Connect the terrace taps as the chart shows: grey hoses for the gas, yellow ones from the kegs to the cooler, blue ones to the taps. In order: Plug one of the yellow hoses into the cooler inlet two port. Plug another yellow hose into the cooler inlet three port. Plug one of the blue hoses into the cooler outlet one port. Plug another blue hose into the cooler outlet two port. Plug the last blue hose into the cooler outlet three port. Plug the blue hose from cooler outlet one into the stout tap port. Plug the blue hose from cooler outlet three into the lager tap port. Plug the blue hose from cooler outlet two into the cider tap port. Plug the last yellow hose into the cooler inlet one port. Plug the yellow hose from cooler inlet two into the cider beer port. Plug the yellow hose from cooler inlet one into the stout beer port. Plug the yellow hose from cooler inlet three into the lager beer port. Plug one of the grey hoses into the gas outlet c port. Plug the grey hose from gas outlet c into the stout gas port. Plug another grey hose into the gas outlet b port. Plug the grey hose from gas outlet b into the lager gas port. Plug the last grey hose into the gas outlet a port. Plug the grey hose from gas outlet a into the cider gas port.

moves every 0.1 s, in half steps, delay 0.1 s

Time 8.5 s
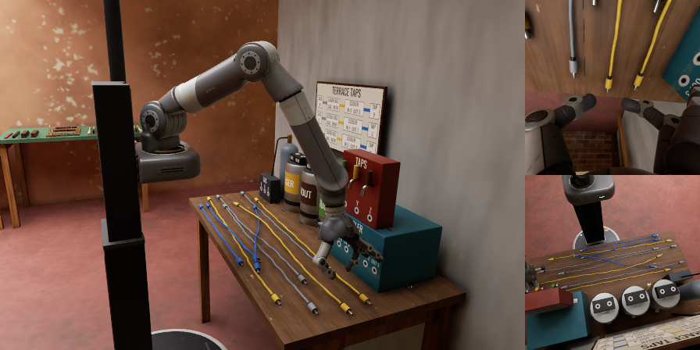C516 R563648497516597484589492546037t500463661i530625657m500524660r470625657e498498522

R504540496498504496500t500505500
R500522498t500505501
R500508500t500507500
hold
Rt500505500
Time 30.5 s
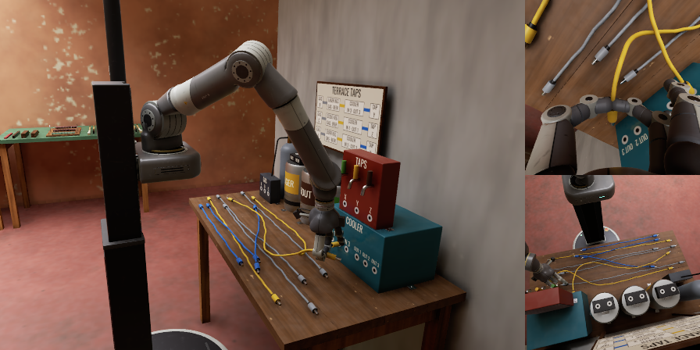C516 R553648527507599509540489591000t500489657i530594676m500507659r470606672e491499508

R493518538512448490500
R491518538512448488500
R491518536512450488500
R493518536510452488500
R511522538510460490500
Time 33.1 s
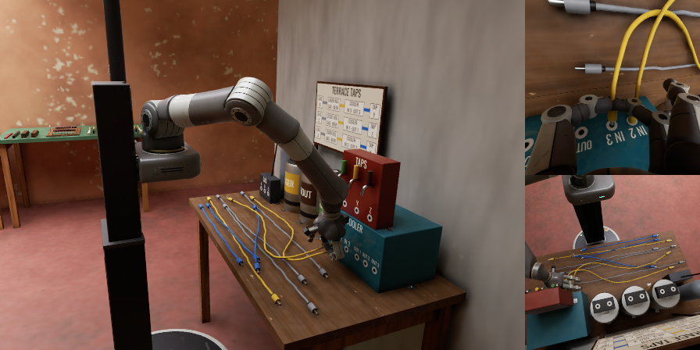C516 R563657549509595531466473590000t500488658i530594677m500507660r470606672e492523496

R518506510
R516500506500498498500
hold
R504498502t500509494m500486491
Rt500511493m500483489
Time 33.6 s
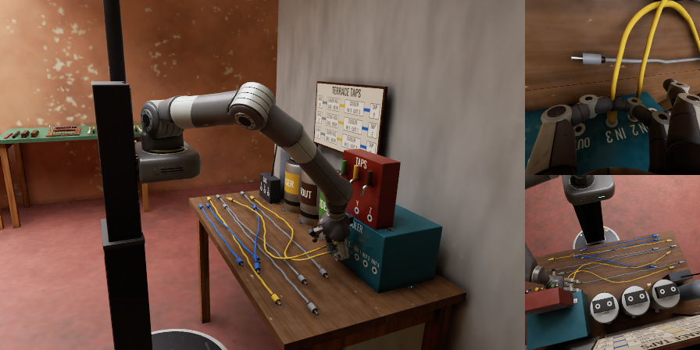C516 R567658550509594532465473590000t500488658i530594677m500507660r470606672e494526498

R504498502500498500500t500513492m500481487
Rt500514491m500478485
Rt500516490m500476483
Rt500517488m500474480
R512498506500494498500
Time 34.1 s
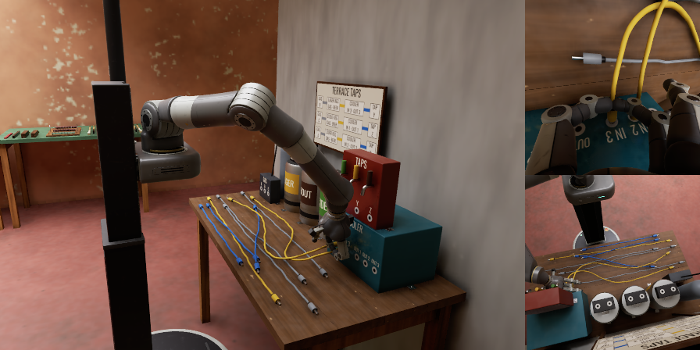C516 R567658550509594532465473590000t500489658i530594677m500507659r470606672e494526498

R520498510500488496500
R526496514502486496500
R524496514502488496500
R528492514m500474481
R528492516500496496500
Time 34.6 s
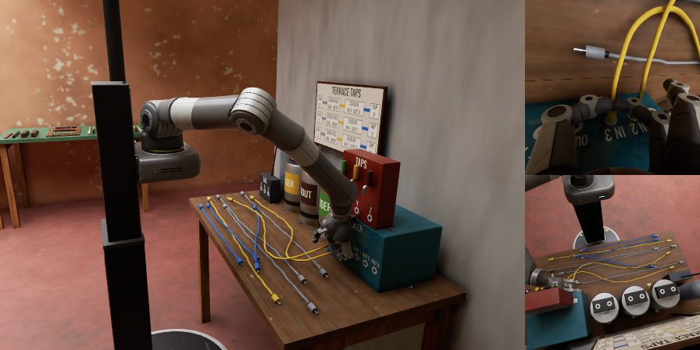C516 R569658551508594533458473586000t500489657i530594677m500507659r470606672e495529498

R524490514t500517489
hold
R524490514
hold
hold
R516490510500498498500
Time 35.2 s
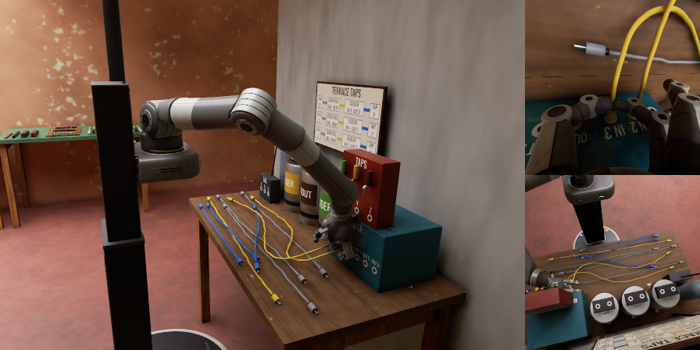C516 R570658551508594533457473586000t500489657i530594677m500507659r470606672e496529499

R506492506500502498500
R498496502500504498500
R490496500500502500500
R490498500
R492500498
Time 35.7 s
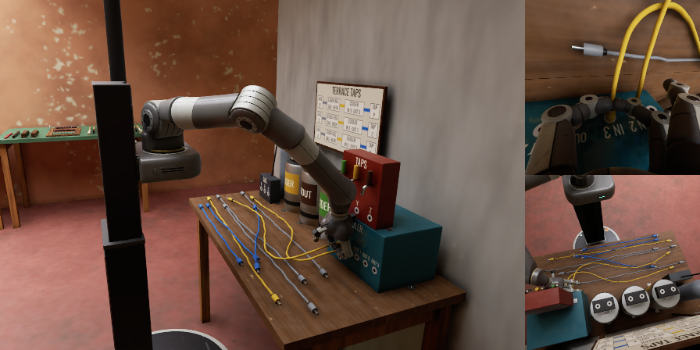C516 R569657552509594533459473587000t500489658i530594677m500506659r470606672e495528498

R492500496500500500500
hold
hold
R494500498i500501499r500503498
R496500498t500511492i500509496m500482487r500505496
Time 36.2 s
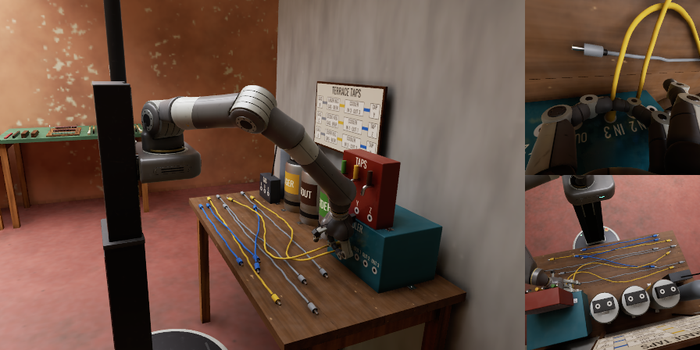C516 R569657551509594533459473587000t500489658i530594677m500506659r470606672e495527498

R498500500t500499498i500520489m500499496r500513491
Rt500491500i500519489m500512500
R498496500t500489500i500518488m500514501r500518486
R496490496t500491501i500514489m500511501
R492472488t500495500m500505501
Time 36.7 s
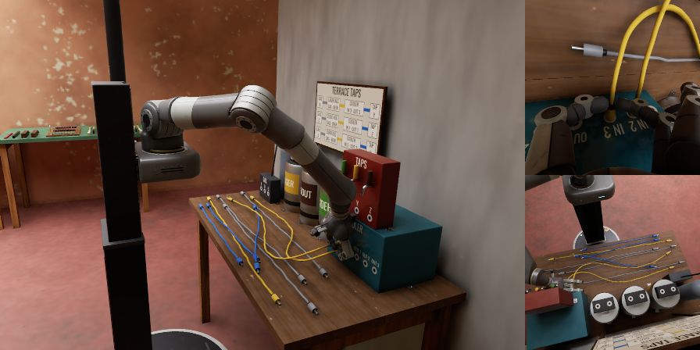C516 R569657551509594533460473587015t500480658i530619662m500518660r470619662e495527498

R480454478t500499500m500501500r500504496
R457438461i500505496m500499500
R433432453500502502500t500501500e433434455
R417440453502512502500i500503497m500499500r500504496
R412454463504524502500
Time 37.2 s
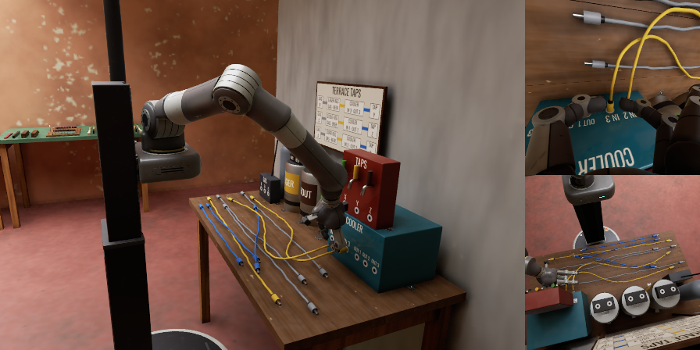C516 R558642542510594533461473588019t500478658i530625657m500520660r470621660e485515491

R426476485506538504500
R444496501508548506500
R460506507508542506500
R470504506506532504500
R474502506504528502500
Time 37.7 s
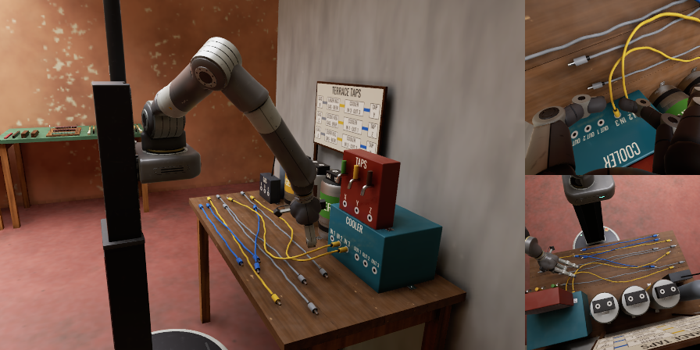C516 R542638540519593533496467594019t500478658i530625657m500520660r470622660e472499488

R476502506504528502500
R476502508502526502500
R474504506502526502500
R474504508502526502500
R476502508502528502500
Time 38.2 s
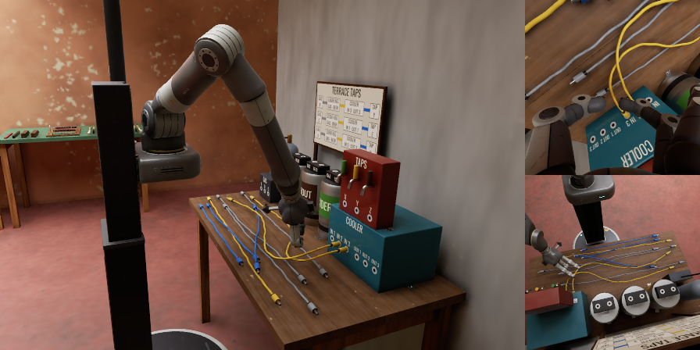C516 R535639541525592529522465591018t500478658i530625657m500520660r470622660e473491495

R476502506502528502500
R474504506500526504500
R474504508498526504500
R474504508498528502500
R474506508498528502500
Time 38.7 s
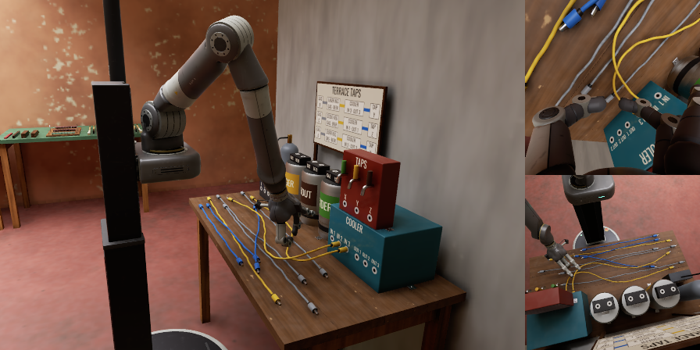C516 R528640543530593523546465582018t500478658i530625657m500520660r470622660e479484509

R474506508498526504500
R474506510496526504500
R472504510496528504500
R464508514494536506500
R456512515490544510500
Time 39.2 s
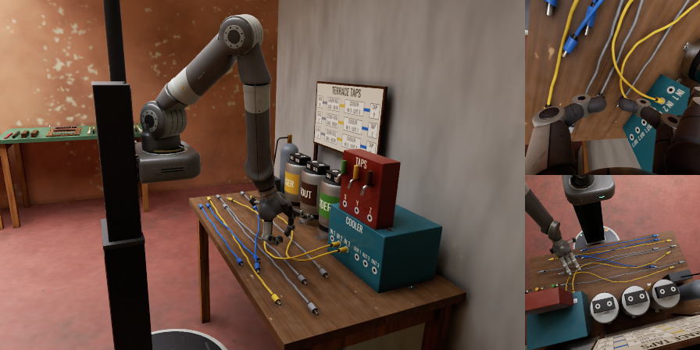C516 R520642545532594512568468566018t500478658i530625657m500520660r470622660e485480524

R452512517488548510500
R452512517486548510500
R450514517484548512500
R450516519484550514500
R454520519486546512500
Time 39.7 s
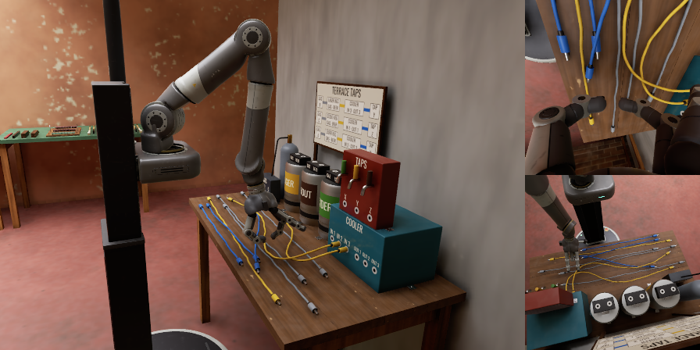C516 R507646549523597489593482531018t500478658i530625657m500520660r470622660e493480552

R462530517488538510500
R474538512490526508500
R486540506494512504500
R494530502498504502500e524532500
R498516500e512516492
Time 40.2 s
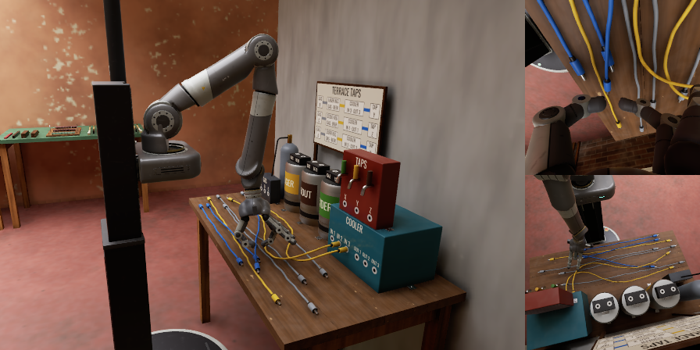C516 R499654552512596476599489507018t500478658i530625657m500520660r470622660e499489574

Re504506496
hold
hold
hold
R500508498506498502500
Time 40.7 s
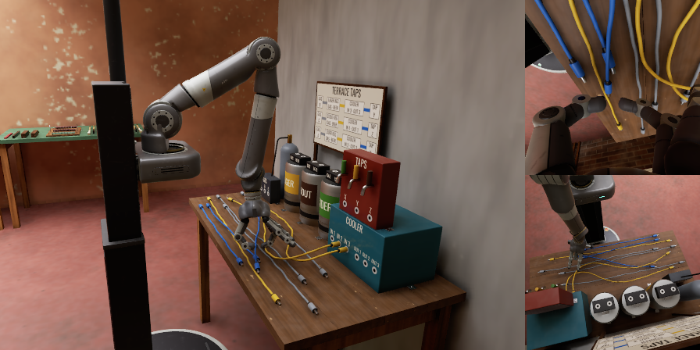C516 R499656552512596476599490507018t500478658i530625657m500520660r470622660e500491573

R498518500512496502500
R498532498522492504500e521524402
R496542498528488506500e522534376
R496544500528490506500e516540374
R498540500522492504500e509542392
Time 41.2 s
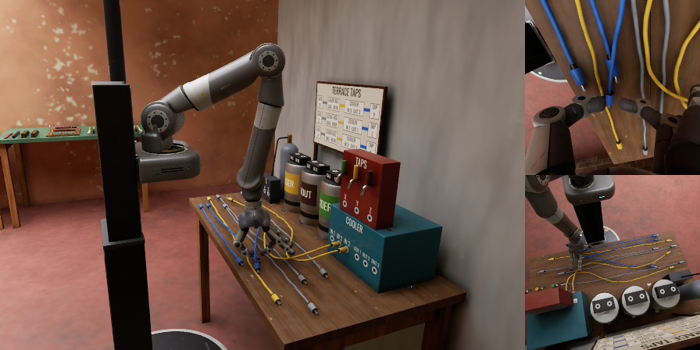C516 R498664552508599493599492512018t500478658i530625657m500520660r470622660e505496555

R498536500514496504500e507538430
R498530500
R498516500502500500500
R500504500
hold
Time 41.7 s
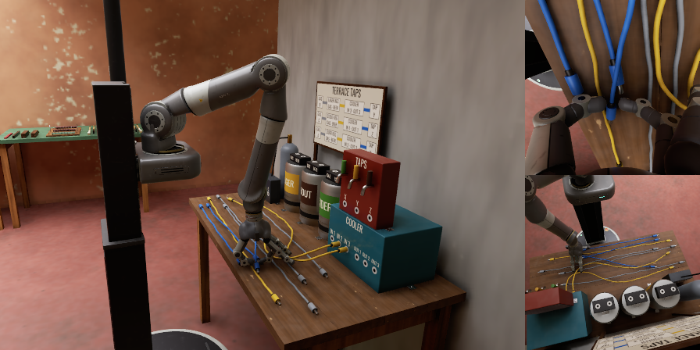C516 R498671552506600501599494514018t500478658i530625657m500520660r470622660e507505540

hold
hold
hold
hold
hold
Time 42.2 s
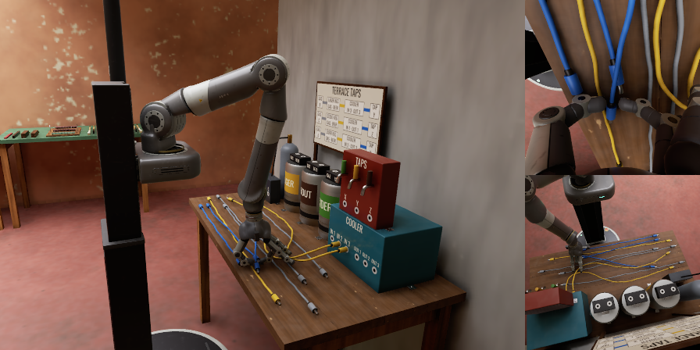C516 R498671552506600501599493514018t500478658i530625657m500520660r470622660e507505540

hold
Rt500504500m500495500r500503497
hold
Rt500504500m500495500
Rt500504500m500495500
Rm500495500
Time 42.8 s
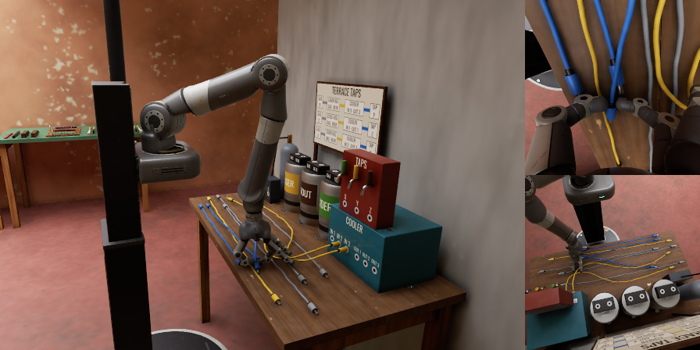C516 R498671552506600501599493514010t500482658i530625657m500515660r470621660e507505540

Rt500504500m500495500
Rt500504497i500497503m500492495r500502498
Rt500508495i500493506m500486492r500497502
Rt500509495i500493506m500486492r500494505
Ri500492506r500493505
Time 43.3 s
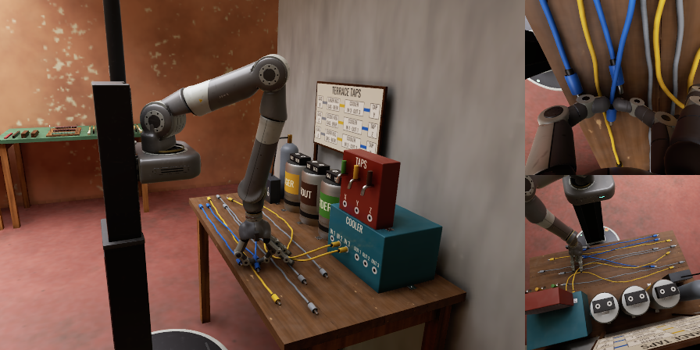C516 R498671552506600501599493514002t500485657i530622659m500510659r470618662e507505540

Ri500492506r500495503
Ri500492506r500496503
Ri500492505r500493504
Rt500508496i500492505m500488493r500493504
R500494500i500492505r500496502
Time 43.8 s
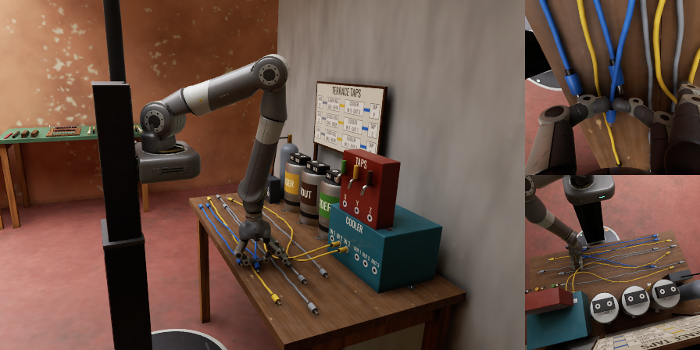C516 R498671552506600501599493514000t500486657i530610669m500509659r470609670e507505540

R500480500t500509495i500492505m500486492r500495502
R500462500t500508496m500488493r500495503
R500444500i500497501r500494503
R498442500r500495502
R500452500t500508495i500499500m500486492r500497501
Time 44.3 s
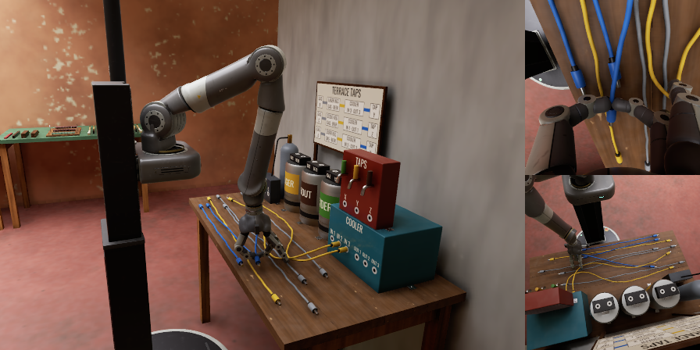C516 R498661552507600501599493514000t500486657i530599675m500509659r470598675e501493542

R500472500t500510494i500497501m500483490r500497501
R500488500i500495502m500484491r500497501
Rt500508496i500495502m500488494
Ri500497501
Ri500499500
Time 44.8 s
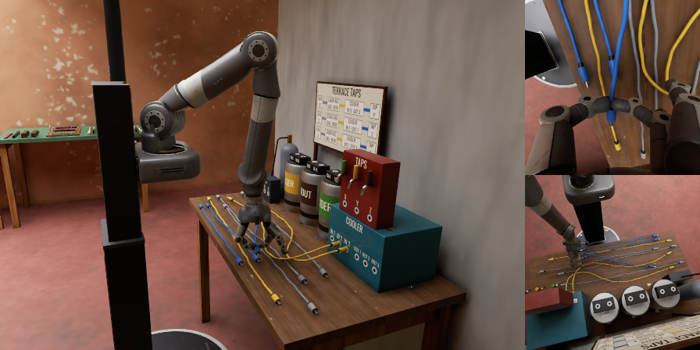C516 R498656552506600501599493514000t500486658i530594676m500508659r470594676e499488543

R504500498502496500500m500487493r500501500
R510500496502490500500i500501500
R516498492502486502500
R520496490504482502500t500509495
R522496490504482502500m500486492
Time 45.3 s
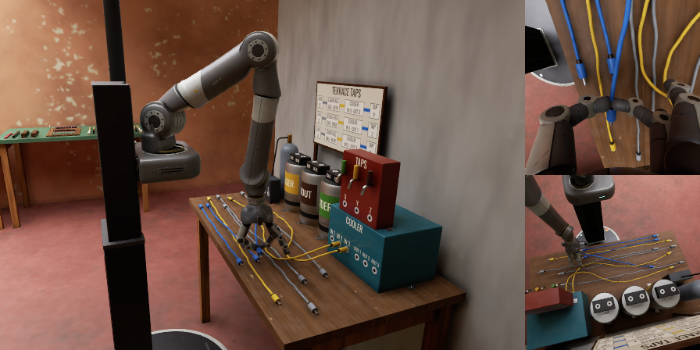C516 R501656551505600503597494522000t500486658i530595676m500508660r470595676e498488541

R520498490504482502500t500511493m500483489
R524498490504480502500t500513492m500481487
R526496488506476502500t500515491m500478485
R530494486506474502500t500516490m500476484
R530496486506474502500t500517489m500474482
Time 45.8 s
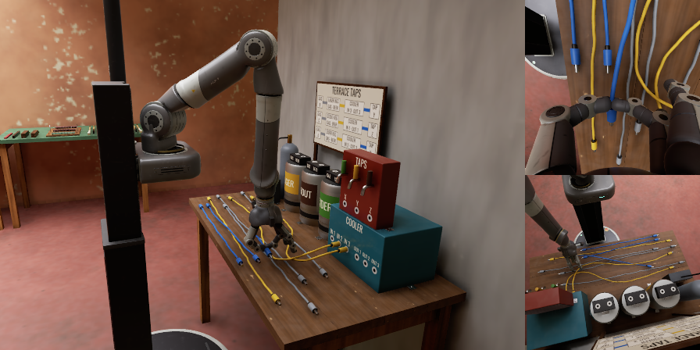C516 R507655549503600508592494540000t500487658i530595676m500507659r470595676e497488536

R530496486506474502500t500517489
R530496486506474502500
R532496486506472502500
R532496486506472502500m500474481
R532496486506474500500
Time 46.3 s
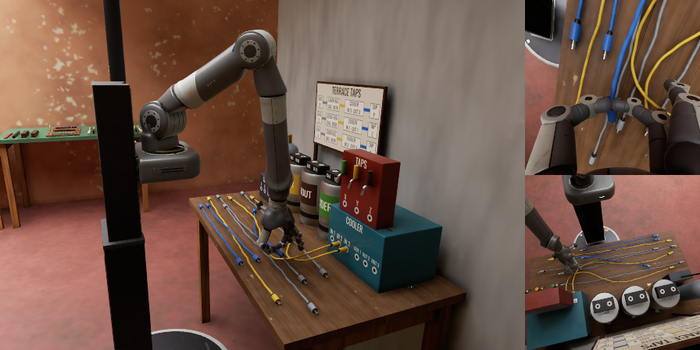C516 R515654545498599513578493562000t500488658i530595676m500506659r470595676e495489528

R532498486506474498500
R530498486506474498500
R532498486506474498500
R540498483506466496500
R552500479510456492500
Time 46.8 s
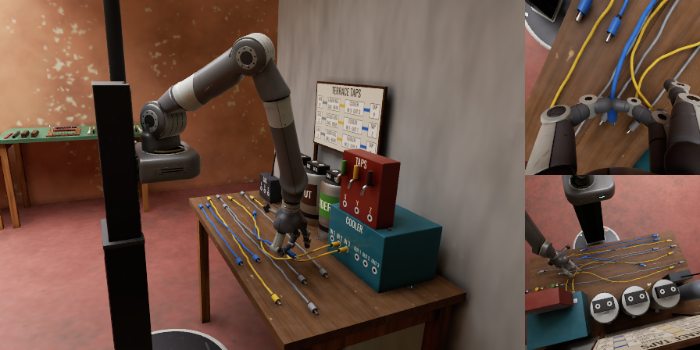C516 R524653541495598518560489579000t500488658i530595676m500506659r470595676e494493519

R560500475512450488500
R562502471512448484500
R562504473512450480500
R560506475514450478500
R560506473514452476500
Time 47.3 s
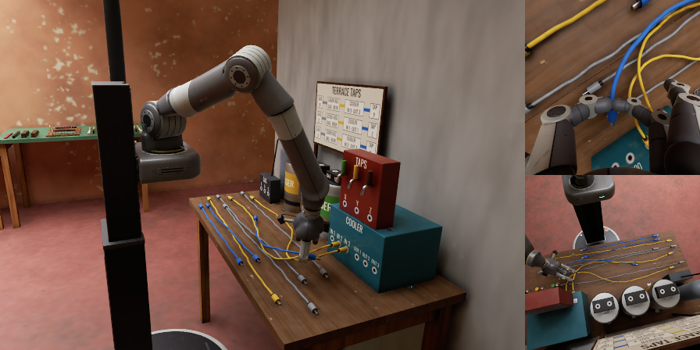C516 R540653535496597525516476596000t500488658i530595676m500506659r470595676e490503504

R560506473514454476500
R562508483512458478500
R566512499510468484500
R562514511506482490500
R548512517502492494500t500516489i500499500m500476483r500499500
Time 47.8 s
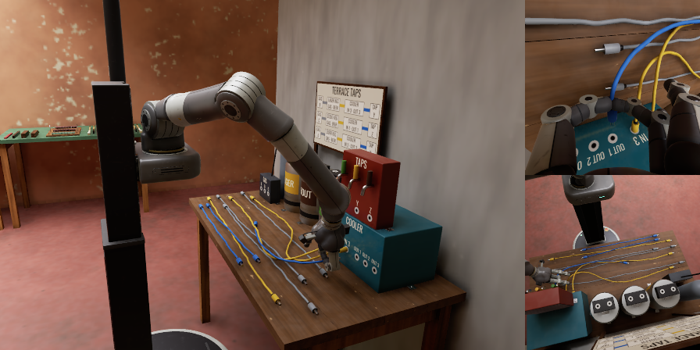C516 R557655530502593537471465589000t500488658i530595676m500506659r470595676e488521492

R528508512
R512504506t500514491i500498501m500480486r500498501
Rt500511494i500497501m500484491r500497501
Rt500512493i500499501m500483489r500499501
Rt500509495i500499500m500487493r500499500
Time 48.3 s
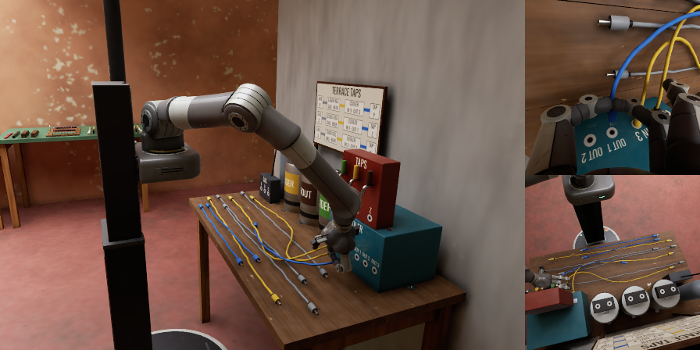C516 R564658533503593538467465588000t500488658i530592677m500506659r470592677e491526494

Ri500501500r500501500
Rr500501499
R506498502i500502499r500502499
R518494506500498502500
R524494510t500510494m500486491
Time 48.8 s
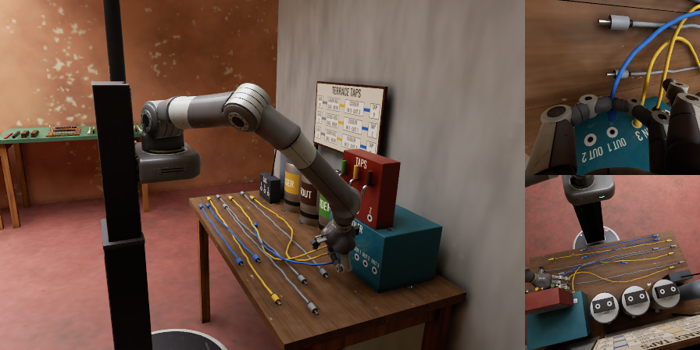C516 R565657533503593538467465588000t500488658i530593677m500506660r470593677e491526494

R522496510t500509494m500487492
R518500510t500510494i500501500m500486491r500501500
R518506510t500512493m500483489
R518508512t500510494i500499500m500486491
R518504508500498498500t500512493i500499500m500483489
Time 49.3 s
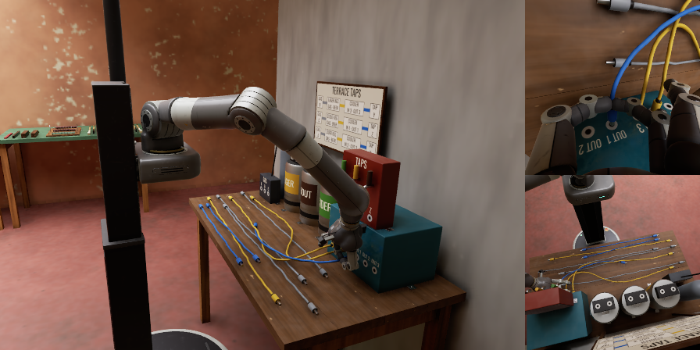C516 R571658536502593538467465587000t500488658i530595676m500506660r470595676e496530499

R514498504500496496500t500510494m500486491r500499500
Rt500512493m500483489
Rt500513491i500501500m500480487
Rt500515490m500478485r500501500
Rt500517489m500476483
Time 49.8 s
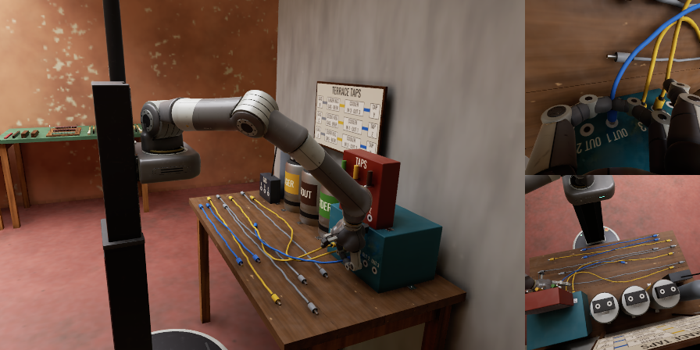C516 R573658536502592538465465587000t500488658i530594676m500506660r470593677e496531499

R506498504t500518487m500474480
R510498506502496498500
R516498510502492496500
R520498510502490494500
R522496512504490492500
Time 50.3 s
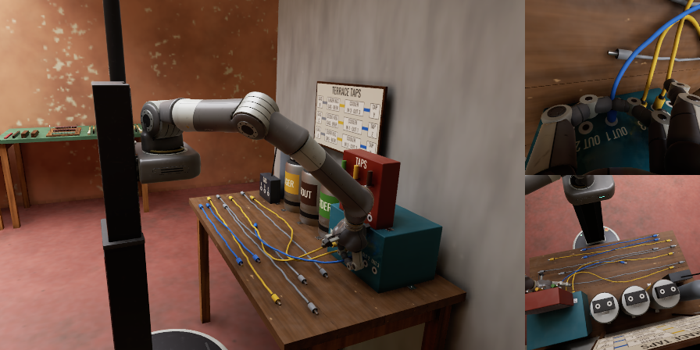C516 R574658537503592539462465585000t500488658i530594676m500506659r470595677e497532499

R524494514504490492500t500518488
R528494516
R532492518
R534490518
R534488518
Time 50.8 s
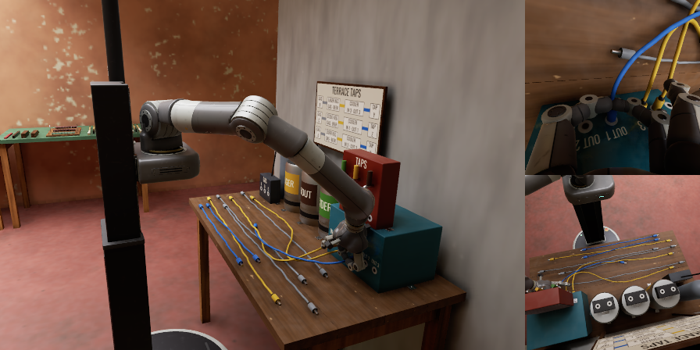C516 R575658536503591541457464583000t500489658i530594676m500506659r470595677e496534499

R534486520
R534488520500496496500
R528490516
hold
hold
R518492512500500498500
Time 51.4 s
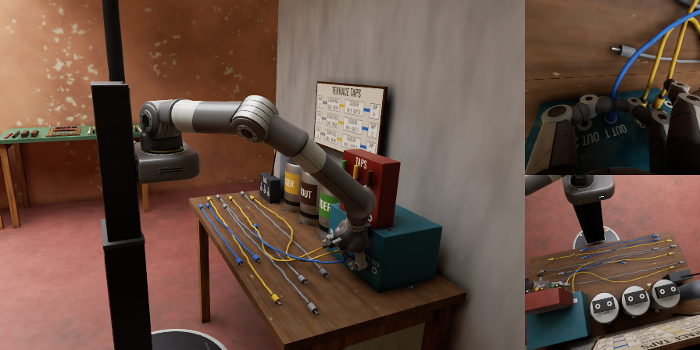C516 R576658537503591540457465583000t500489658i530594676m500506659r470595677e497534499

R508494508500504500500
R500496504498504502500
R492498502498504502500
R490498500
R492500498500500502500
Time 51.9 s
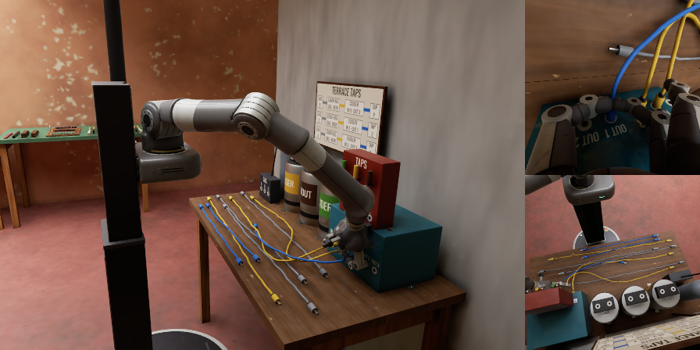C516 R575657537504592539461465585000t500488658i530594676m500506659r470595677e496532499

hold
hold
R496500498t500517488m500474481
R498500498t500511491i500508496m500482487r500508496
R498500500t500499497i500519490m500499496r500517491
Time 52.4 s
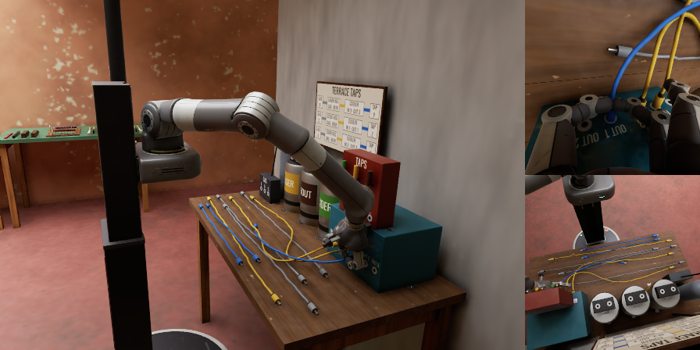C516 R575657537503592539461465585000t500488658i530595676m500506659r470595676e497532499

R500500500t500491500i500522486m500512500r500528482
R500496498t500490501i500520486m500514501r500520486
R498490496t500491501m500512502r500510492
R494476490t500496500i500508493m500506501r500505496
R486460480i500503497m500501500
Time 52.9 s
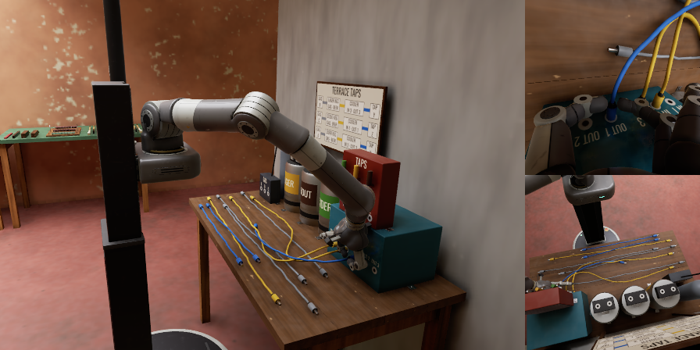C516 R575656537503592539461465585017t500479658i530622660m500519660r470620661e496531499

R465444462t500501500
R443434449i500504496
R423438453500508500500m500499500
R412450469498518502500
R420472503498534504500
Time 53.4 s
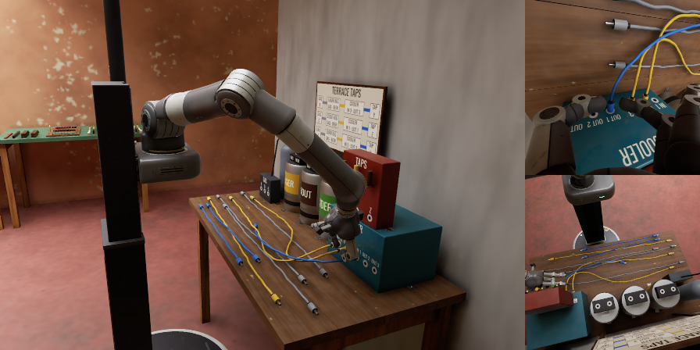C516 R561641526506592538465466587019t500478658i530622660m500520660r470624657e481510490

R434492533496546504500
R441504549496552504500
R443504549496552502500
R453502537496542502500
R466502528496530502500
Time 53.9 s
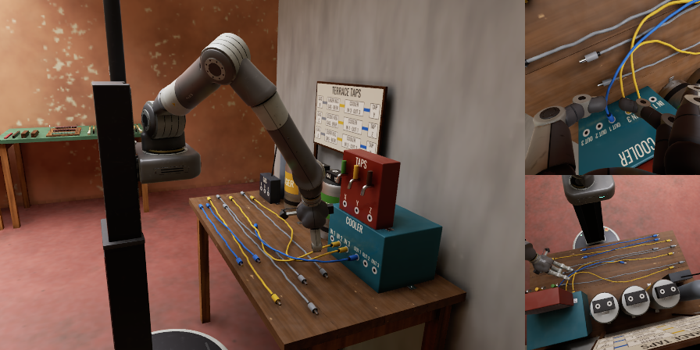C516 R545639534518594530503469595018t500478658i530622660m500520660r470625657e477494496

R472502526498526502500
R470502526498526502500
R468502526496524502500
R466504528496524502500
R468504528496526502500
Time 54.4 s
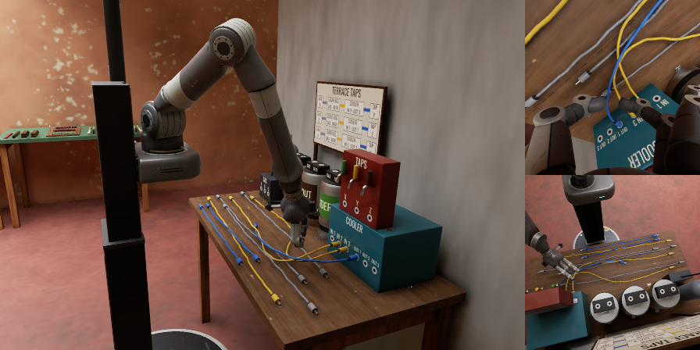C516 R535640542524595521532472590018t500478658i530622660m500520660r470625657e482483513

R466504528494526502500
R464506527494526502500
R462506529494526502500
R460506529494524502500
R460506529494524502500
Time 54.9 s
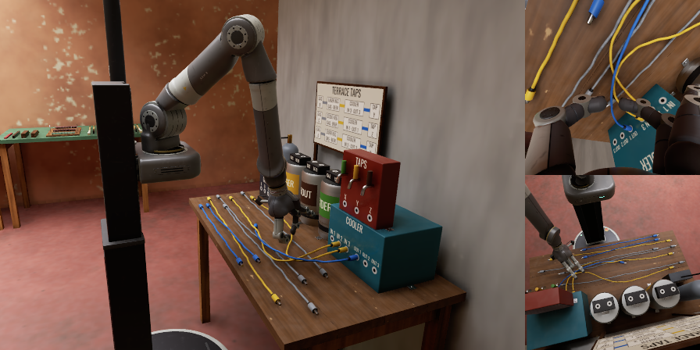C516 R526641549526596512553476581018t500478658i530622660m500520660r470625657e487479529

R460508529494526502500
R456510531492526502500
R454510531492524504500e519504576
R452512533492526504500e517506576
R441514541490532504500e515512596
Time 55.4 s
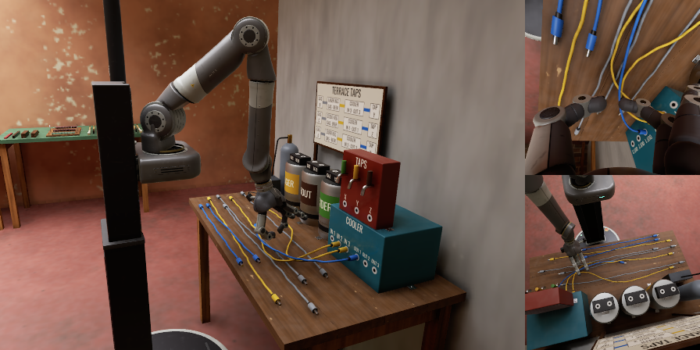C516 R514644557526597500571481567018t500478658i530622660m500520660r470625657e492478548

R429516549488538504500e512518614
R431526545488534504500
R444536535490526504500
R468538522494516504500
R488536510498506502500
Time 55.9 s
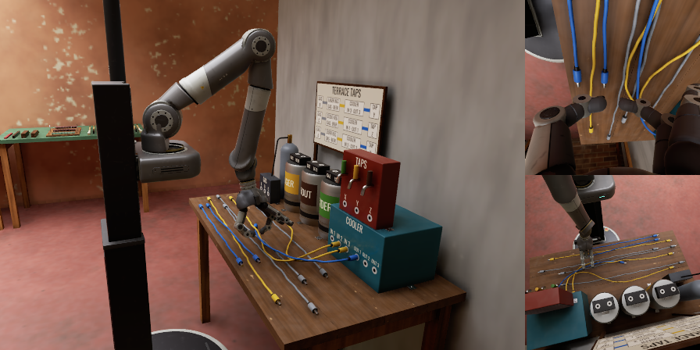C516 R497650567520597484589489544018t500478658i530622660m500520660r470625657e497485573

R496524502500502500500
R500510500
R500502500
hold
hold
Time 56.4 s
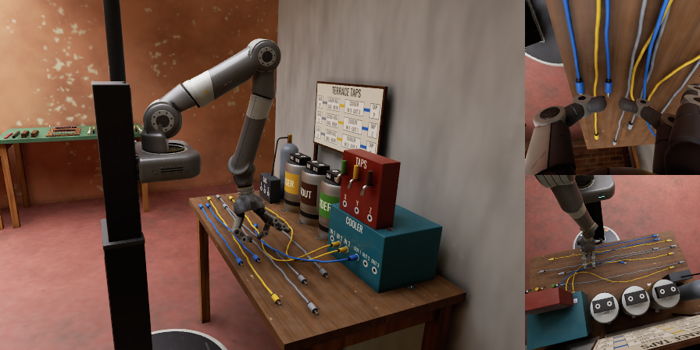C516 R496655568519597482591490541018t500478658i530622660m500520660r470625657e500491576

R500510500500500502500
R500524502
R502542504498498502500
R502552504498498504500e526556510
R500550504e524552504
